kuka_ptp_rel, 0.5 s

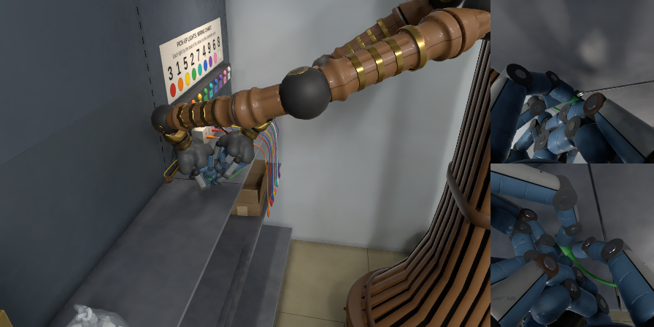R joints 6 54 -83 81 23 -64 -126, 775 226 1030, 57 28 -77, -69 -34 -64, 0, tips 0 27 137, 14 0 178, 0 -25 93, -13 0 178. L joints 33 74 -97 51 106 -80 -142, 795 236 1023, -21 -37 -91, 88 33 -34, 0, tips 0 -30 138, 13 3 160, 0 24 88, -13 1 160. Torso joints 553. Base. Camera 399 1190 1641, 24 -84 -48, -97 -24 -5

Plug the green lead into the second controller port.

R: SET_thumb({thumb_x 0.0, thumb_y -0.3, thumb_z 1.6})
R: SET_index({index_x -16.1, index_y 1.3, index_z -9.4})
R: SET_ring({ring_x 14.4, ring_y -1.3, ring_z -8.4})
